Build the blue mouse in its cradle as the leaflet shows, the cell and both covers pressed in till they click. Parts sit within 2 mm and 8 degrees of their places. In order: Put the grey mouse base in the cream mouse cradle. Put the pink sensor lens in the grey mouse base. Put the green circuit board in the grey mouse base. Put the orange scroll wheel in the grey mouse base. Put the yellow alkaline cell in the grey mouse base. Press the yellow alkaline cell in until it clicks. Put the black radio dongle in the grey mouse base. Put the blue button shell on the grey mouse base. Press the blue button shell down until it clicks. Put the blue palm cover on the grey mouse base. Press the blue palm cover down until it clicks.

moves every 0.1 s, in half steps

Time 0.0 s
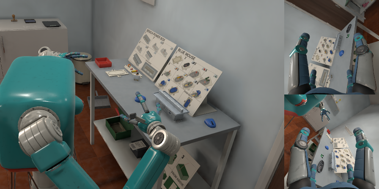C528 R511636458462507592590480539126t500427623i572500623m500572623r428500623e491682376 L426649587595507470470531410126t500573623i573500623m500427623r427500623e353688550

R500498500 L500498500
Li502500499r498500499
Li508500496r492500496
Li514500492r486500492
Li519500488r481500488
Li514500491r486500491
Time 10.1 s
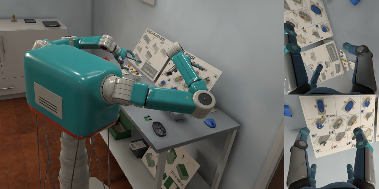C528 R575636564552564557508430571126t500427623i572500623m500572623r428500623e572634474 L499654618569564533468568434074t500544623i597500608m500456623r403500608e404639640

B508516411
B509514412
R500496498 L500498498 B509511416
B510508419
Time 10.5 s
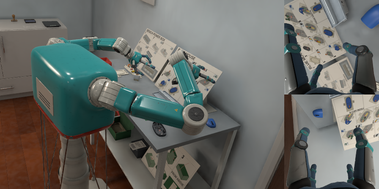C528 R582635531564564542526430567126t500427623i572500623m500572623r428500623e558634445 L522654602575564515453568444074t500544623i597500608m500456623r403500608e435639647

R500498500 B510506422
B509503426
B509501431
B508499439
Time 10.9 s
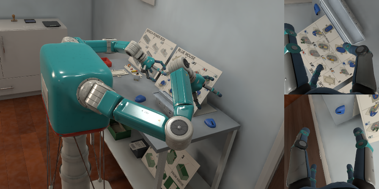C528 R583635502572564528539430560126t500427623i572500623m500572623r428500623e542634423 L540654584576564499442568455074t500544623i597500608m500456623r403500608e464639646

B507497446
B505495454
B504493464
R500498502 B504491472
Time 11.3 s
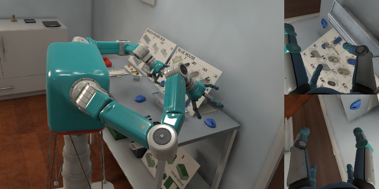C528 R581636483575564517547430554126t500427623i572500623m500572623r428500623e528634411 L550654571575565488436568464074t500544623i597500608m500456623r403500608e484639643

R500498502500498500500 B503490480
L498496501 B501489489
R498496501 L495496503 B500489495
hold
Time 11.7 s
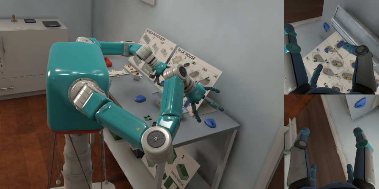C528 R580636479575564515549430552126t500427623i572500623m500572623r428500623e524634408 L552654567575565485435568467074t500544623i597500608m500456623r403500608e488639642

hold
hold
hold
hold
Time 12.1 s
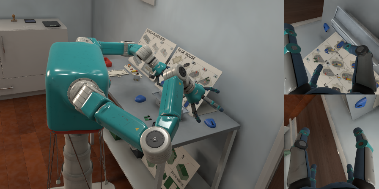C528 R580636478575564514549430552126t500427623i572500623m500572623r428500623e523634408 L552654567575565485435568467074t500544623i597500608m500456623r403500608e489639642

hold
hold
L495510480501500504500 B500500500
L488524458501500511500
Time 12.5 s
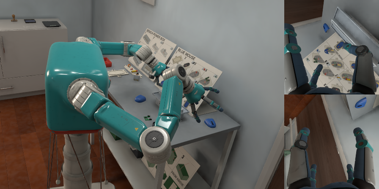C528 R580636478575564514550431552126t500427623i572500623m500572623r428500623e523634408 L551655565574566485434567467074t500544623i597500608m500456623r403500608e489639640

L482540432504500524500
L483556413508500541500
L481562402511500554500
R498496500 L476562397512500561500
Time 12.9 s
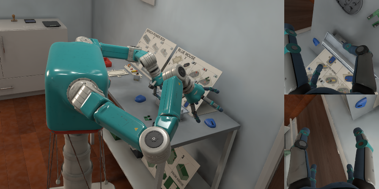C528 R580636477575564514550431552126t500427623i572500623m500572623r428500623e523634408 L547667547552585489417547471074t500544623i597500608m500456623r403500608e500640621

R496496501 L476566397511500563500
L478568398512500561500
L482566409510502550500
R498496500 L482562423507502537500
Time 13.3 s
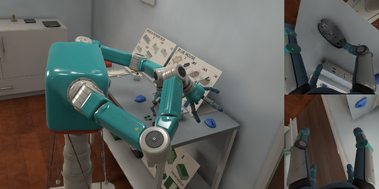C528 R580636478575564514550430552126t500427623i572500623m500572623r428500623e523634408 L541683525510599498404510475074t500544623i597500608m500456623r403500608e506642593

L488550450503500521500
L494536476
L498518493
L500504500500498500500
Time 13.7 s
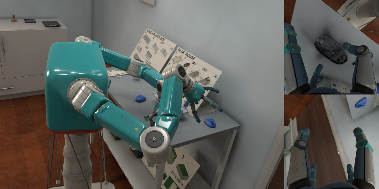C528 R580636478575564514550430552126t500427623i572500623m500572623r428500623e523634408 L539692518500600500403500476074t500544623i597500608m500456623r403500608e505645583

hold
hold
L496512499500502500500e500502502
L494528499t500496500m500504500e498510501
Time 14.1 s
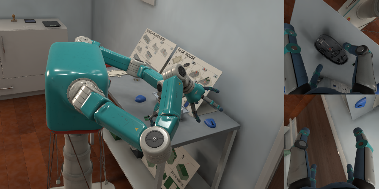C528 R580636478575564514549430552126t500427623i572500623m500572623r428500623e524634408 L539693518500600500403500475074t500544623i597500608m500456623r403500608e505645583

L496530499t500488500m500512500
R497496497 L498522500t500488500m500512500
L498510500t500497500m500502500
Lt500495498i498500502m500508498r502500502
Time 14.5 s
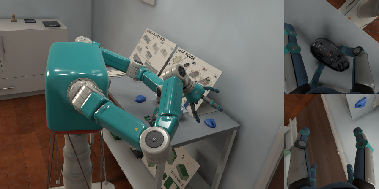C528 R580636478575564514549430552126t500427623i572500623m500572623r428500623e523634408 L539698518500600500403500476056t500534623i597500608m500465623r403500608e504648583

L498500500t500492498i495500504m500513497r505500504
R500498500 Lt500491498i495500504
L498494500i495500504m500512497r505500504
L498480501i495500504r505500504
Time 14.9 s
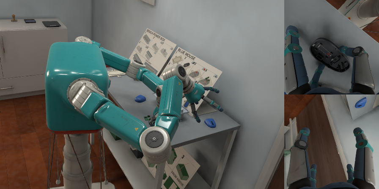C528 R580636478575564514549430552126t500427623i572500623m500572623r428500623e523634408 L539698518500600500403500476053t500533623i592500612m500466623r408500612e504648583

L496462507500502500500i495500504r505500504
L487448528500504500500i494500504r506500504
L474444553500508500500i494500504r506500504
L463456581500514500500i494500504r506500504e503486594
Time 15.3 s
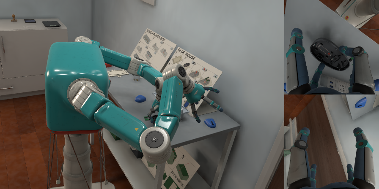C528 R580636478575564514549430552126t500427623i572500623m500572623r428500623e523634408 L536689525500600500402500479053t500533623i585500617m500466623r415500617e505645591

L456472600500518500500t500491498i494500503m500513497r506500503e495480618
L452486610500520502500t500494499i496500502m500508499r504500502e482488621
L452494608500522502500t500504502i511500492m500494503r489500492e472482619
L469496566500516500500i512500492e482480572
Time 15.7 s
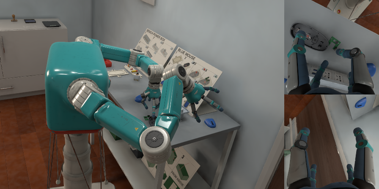C528 R580636478575564514549430552126t500427623i572500623m500572623r428500623e523634408 L527685548501600500400501494032t500524621i582500619m500478621r418500619e502641617

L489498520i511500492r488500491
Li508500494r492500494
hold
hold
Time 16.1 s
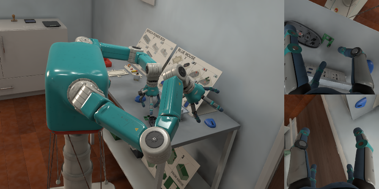C528 R580636478575564514549430552126t500427623i572500623m500572623r428500623e523635408 L526685551501600500400501497045t500530623i595500609m500471623r404500609e501640620

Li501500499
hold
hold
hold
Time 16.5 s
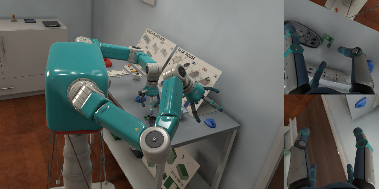C528 R580636478575564514549430552126t500427623i572500623m500572623r428500623e523634408 L526685551500600500400500497045t500530623i595500610m500471623r404500608e501640620

L504488484500496500500t500501500i502500498m500498500
L513478464500490500500t500509500m500490500
L524482436500480500500t500514500m500486500
L532494415500472500500m500488500
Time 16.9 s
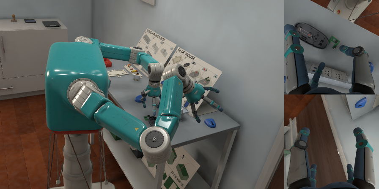C528 R580636478575564514549430552126t500427623i572500623m500572623r428500623e523634408 L529683543500600500401500489060t500537623i595500610m500464623r404500608e504638612

L532508415500470498500
L528522431500474498500
L517532459500484500500
L506532483
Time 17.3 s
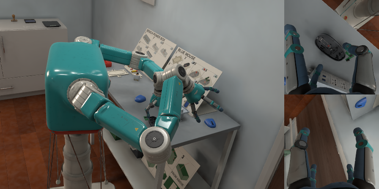C528 R580636478575564514549430552126t500427623i572500623m500572623r428500623e523634408 L534687528500600501404500470073t500544623i595500610m500457623r404500609e506640596

L499520498
L498506501499500498500
hold
L498496500
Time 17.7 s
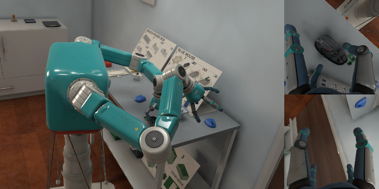C528 R580636478575564514549430552126t500427623i572500623m500572623r428500623e523634408 L534690528500600500405500470073t500544623i595500610m500457623r404500609e506641596

hold
hold
L500514500507496504500
L500530500511494507500t500496500i502500498m500504500
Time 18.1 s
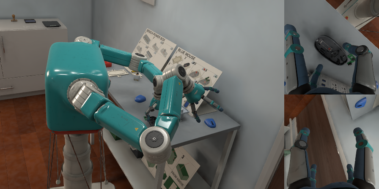C528 R580636478575564514549430552126t500427623i572500623m500572623r428500623e523634408 L534692528499600502405500469073t500544623i595500610m500457623r404500609e506642594

L500530498509494504500t500488500m500512500
L498524500t500488500m500512500
L498512500t500498499m500503499
L498502500500500500500t500495499i500500499m500508498r502500501
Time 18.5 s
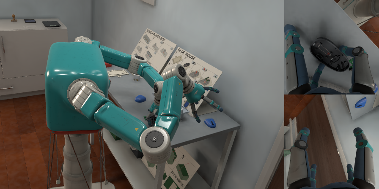C528 R580636478575564514549430552126t500427623i572500623m500572623r428500623e523634408 L534697527497600506406499466056t500534623i595500610m500465623r404500609e506644591

Lt500492497i497500502m500513496r505500504
Lt500491498i495500504r505500504
L498494500i495500504m500512497r505500504
L498480501t500492498i497500503r505500504
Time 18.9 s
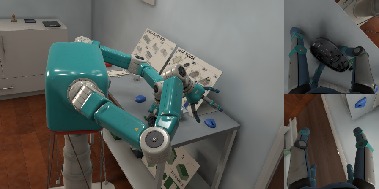C528 R580636478575564514549430552126t500427623i572500623m500572623r428500623e523635408 L534697527497600506406499466053t500533623i588500616m500467623r409500613e506644591

L496462507r505500504
L486450532500504500500i498500501r506500504e504474540
L472448561500510502500i497500502r506500504
L461460589500516502500i496500502r506500503
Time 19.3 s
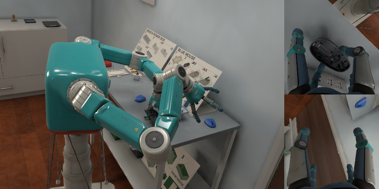C528 R580636478575564514549430552126t500427623i572500623m500572623r428500623e524635408 L532688535497600506405499470053t500533623i585500617m500467623r415500617e506639600

L453476604498522501500i496500502r505500503e479484614
L451488611498526501500r505500502e468476620
L449494613500528502500i496500502r505500502e456482617
L449496613500532502500
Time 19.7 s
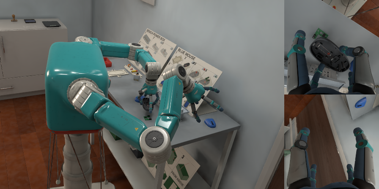C528 R580636478575564514549430552126t500427623i572500623m500572623r428500623e523634408 L522685559498600505401499488053t500533623i580500620m500467623r422500620e499636626

L449498613497534503500i496500502r503500501
L451498613498536501500
L451496613500536502500
L451496611500538502500
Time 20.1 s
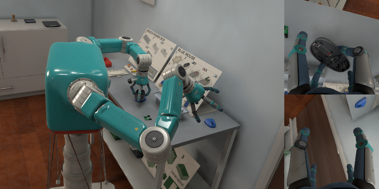C528 R580636478575564514549430552126t500427623i572500623m500572623r428500623e523634408 L512685584498600504401498515053t500533623i577500621m500467623r424500621e482634649

L451496611498538501500
L450496615498540501500
L450496615500540500500
L450496615500540500500
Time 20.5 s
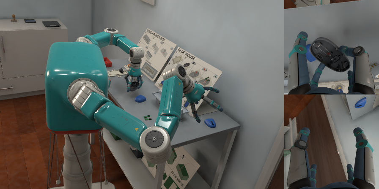C528 R580636478575564514549430552126t500427623i572500623m500572623r428500623e523634408 L502685609499600502410498544053t500533623i577500621m500467623r425500621e457628666

L450496615500538502500
L452496616500538500500
L450496615500538500500
L450494615500536500500
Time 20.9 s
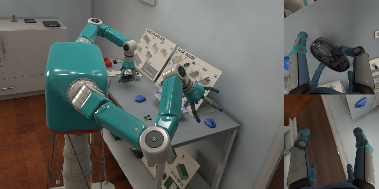C528 R580636478575564514549430552126t500427623i572500623m500572623r428500623e523634408 L492685635499600501426499567053t500533623i577500621m500467623r425500621e430615670

L450494615500534500500
L451496613500532500500
L450496615502530500500
L451498613502526500500
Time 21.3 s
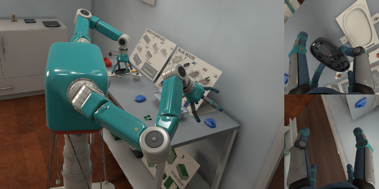C528 R580636478575564514549430552126t500427623i572500623m500572623r428500623e523634408 L482685660500600501444500583053t500533623i577500621m500467623r425500621e414603665

L452500610500522500500
L460504593500516500500
L470508571502510500500
L482518541
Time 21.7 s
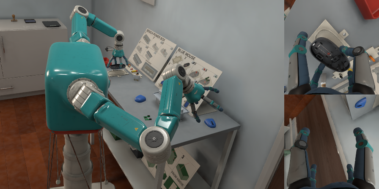C528 R580636478575564514549430552126t500427623i572500623m500572623r428500623e523634408 L474687680501600500454500589053t500533623i577500621m500467623r425500621e410600663

L492524516
L497514503
hold
L499498498
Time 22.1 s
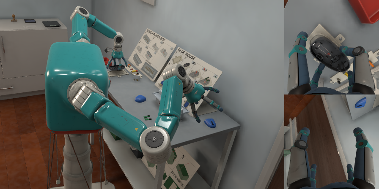C528 R580636478575564514549430552126t500427623i572500623m500572623r428500623e523634408 L473691683500600500455500589053t500533623i577500621m500467623r425500621e411601664

hold
hold
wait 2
L500498498
hold
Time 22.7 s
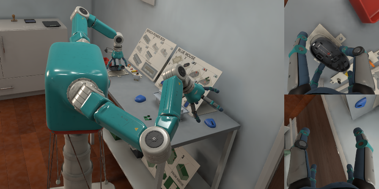C528 R580636478575564514549430552126t500427623i572500623m500572623r428500623e523634408 L473691682500600501455500589053t500533623i577500621m500467623r425500621e411601664

hold
hold
L498506493
L495518486
L495522486
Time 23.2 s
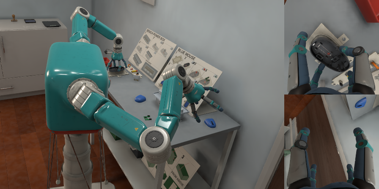C528 R580636478575564514549430552126t500427623i572500623m500572623r428500623e523634408 L472694680500600501454500589053t500533623i577500621m500467623r425500621e411602664

L496518491
L497514495
L499512498t500494498i499500500m500509498
L500506500t500498500m500503500
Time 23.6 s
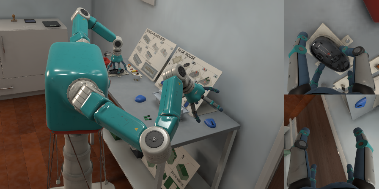C528 R580636478575564514549430552126t500427623i572500623m500572623r428500623e523634408 L472697679500600500454500589054t500534623i576500622m500467623r425500621e412603665

Lt500501500i501500500m500499500
Lt500502500i501500500m500498500
Lt500503500m500497500
Lt500504500m500496500
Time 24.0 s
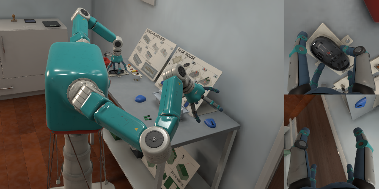C528 R580636478575564514549430552126t500427623i572500623m500572623r428500623e523634408 L472697680500600501454500589059t500537623i577500621m500464623r425500621e412603665

Li506500497m500496500r493500497
Lt500503500i511500494r489500494
Li511500493m500498500r485500492
Li509500494r487500491
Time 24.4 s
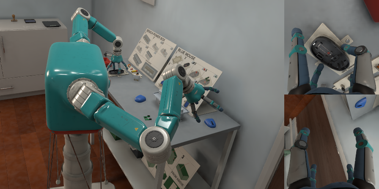C528 R580636478575564514549430552126t500427623i572500623m500572623r428500623e523634408 L472697680500600501454500589066t500540623i587500616m500461623r411500615e412603665

Lr490500493
Li505500496r496500497
hold
Li503500497r497500497
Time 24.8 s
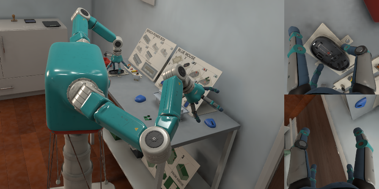C528 R580636478575564514549430552126t500427623i572500623m500572623r428500623e523634408 L472697680500600501454500589066t500540623i590500614m500461623r406500610e412603665

Li504500497
L498494500
L500478500498498500500i503500497
L502458500498492500500t500496500i505500496m500504500
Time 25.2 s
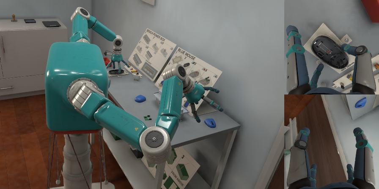C528 R580636478575564514549430552126t500427623i572500623m500572623r428500623e523634408 L472694680500600500453500588066t500540623i592500612m500461623r404500609e411602664

L511450507500470500500t500488500m500512500
L519452515500450500500
L529464524499434498500t500488500m500512500
L534474527500426498500t500488500m500512500
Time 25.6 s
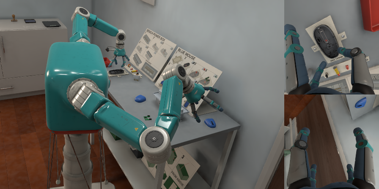C528 R580636478575564514549430552126t500427623i572500623m500572623r428500623e523634408 L477685684500600500422500562040t500526623i595500610m500473623r404500608e412602664

L536482528500422498500t500488500m500512500
L536488528500424498500t500498499i501500499m500503499
L534494527499422498500t500495498i499500500m500508497r502500502
L534496527500422498500t500499500i501500499m500501500r499500500
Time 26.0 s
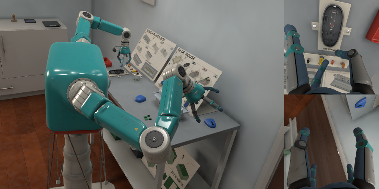C528 R580636478575564514549430552126t500427623i572500623m500572623r428500623e523634408 L486684690500600500400500508023t500518622i594500611m500482622r404500609e418608667

L534498527500422498500t500495499i501500499m500505499r501500501
L536500528500422498500t500494498i499500500m500508497r504500503
L536504530500424498500t500499501i503500497m500501501r500500499e543528509
L538508530500424498500t500501501i503500497m500500501r498500498e544524505
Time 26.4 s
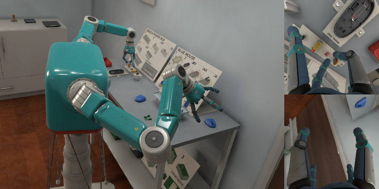C528 R580636478575564514549430552126t500427623i572500623m500572623r428500623e523634408 L494684696500600500412500452015t500514622i592500613m500486621r408500613e426615670

L536514530500430498500t500498499i503500498m500504499r497500498
L531524526500442498500t500500501i504500496m500500501r496500496
L520530517500464498500t500497499i503500498m500504498r497500498
L508528508500484500500t500502502i503500497m500497502r497500497
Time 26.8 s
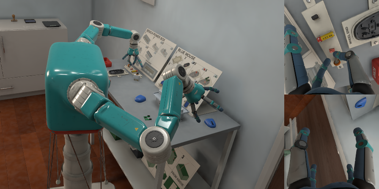C528 R580636478575564514549430552126t500427623i572500623m500572623r428500623e523634408 L501690701500600500435500424012t500513622i595500610m500488621r405500610e435621670

L501516502t500502501
hold
L498498500
Lm500499500
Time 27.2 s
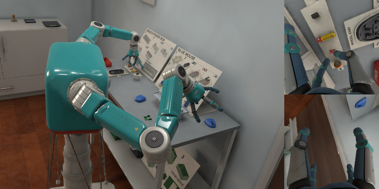C528 R580636478575564514549430552126t500427623i572500623m500572623r428500623e523634408 L501692701500600500436500423017t500515623i596500608m500485623r404500608e436622670

hold
L498498500
L498506501
L499520506
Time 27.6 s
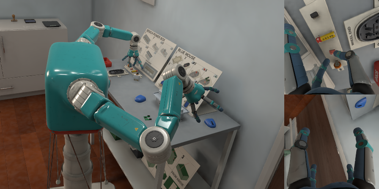C528 R580636478575564514549430552126t500427623i572500623m500572623r428500623e523634408 L501693701500600500436500423017t500516623i596500608m500485623r404500608e436623670

L500526506t500495500m500505500
L501524502
L500516500t500495500m500505500
Lt500498499m500502499
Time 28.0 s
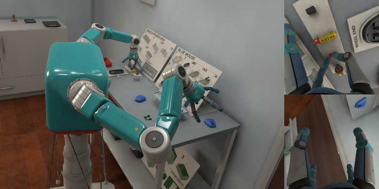C528 R580636478575564514549430552126t500427623i572500623m500572623r428500623e523634408 L501698702500600500436500423007t500509623i596500608m500489623r404500608e437625670

Lt500499500i498500502m500503499r502500502
Li497500503r503500503
Li497500503r503500503
L498492500i497500503r503500503
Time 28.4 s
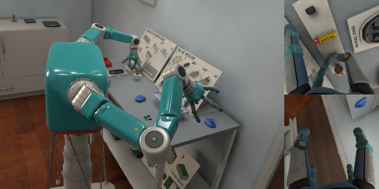C528 R580636478575564514549430552126t500427623i572500623m500572623r428500623e523634408 L501698702500600500436500423005t500509622i594500611m500490623r406500611e437626670

L498478500500502500500i499500501r501500501
L493460494500514500500t500499499
L485448486500532500500
L477452478500550500500
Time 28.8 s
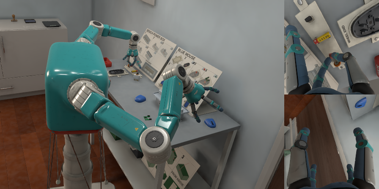C528 R580636478575564514549430552126t500427623i572500623m500572623r428500623e523634408 L499689700500600500424500435005t500509622i593500611m500490623r407500611e434622670

L466462471500564500500t500499500
L461476466500570500500
L460484463500570502500
L459492465501570502500
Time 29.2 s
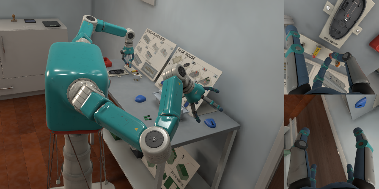C528 R580636478575564514549430552126t500427623i572500623m500572623r428500623e523634408 L490685693500600500402500482005t500509623i593500611m500490623r407500611e424614669

L461496466500570502500
L460498463500570502500
L456500462500568502500
L457504465500558502500
